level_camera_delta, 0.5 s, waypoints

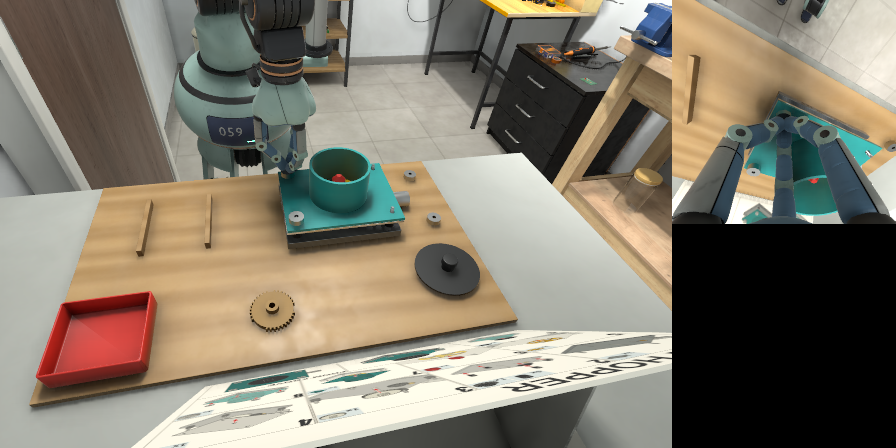R -64 385 528, 1 100 0, 99 -1 14, 0, tips 0 -7 147, 6 4 147, -7 4 147. Base. Camera 470, 3 71 71, 100 -5 0

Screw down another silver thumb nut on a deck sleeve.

R500511500499462500500t500505498i494497497m505497498
